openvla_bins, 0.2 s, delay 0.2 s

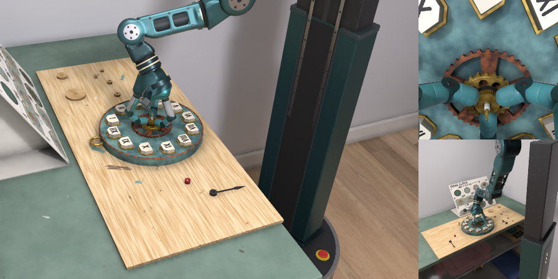R -149 -43 1455, -9 79 61, -81 -41 41, 20, tips 0 -20 135, 16 9 135, -15 9 136. Base. Camera 889, 9 -80 -60

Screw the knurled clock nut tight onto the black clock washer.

129 128 128 120 193 175 9 128 128 128 128 128 128 128 128 128 128 128 128
